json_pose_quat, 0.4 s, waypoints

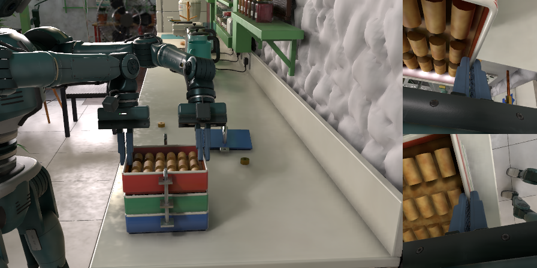R 453 -103 142, 8 -20 -98, -93 -36 -1, 4. L 617 -40 146, 19 -51 -84, 93 36 0, 4. Base. Camera 877 -932 534, -27 90 -34, 96 28 0
{"right": {"position": [0.453, -0.103, 0.142], "rotation": [0.058, 0.819, -0.564, 0.090], "gripper": 0.004}, "left": {"position": [0.617, -0.040, 0.146], "rotation": [0.233, 0.543, 0.791, -0.160], "gripper": 0.004}, "base": [0.000, 0.000, 0.000]}

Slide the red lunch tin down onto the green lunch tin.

{"right": {"position": [0.451, -0.105, 0.136], "rotation": [0.048, 0.820, -0.565, 0.082], "gripper": 0.000}, "left": {"position": [0.617, -0.041, 0.139], "rotation": [0.225, 0.545, 0.793, -0.153], "gripper": 0.000}}
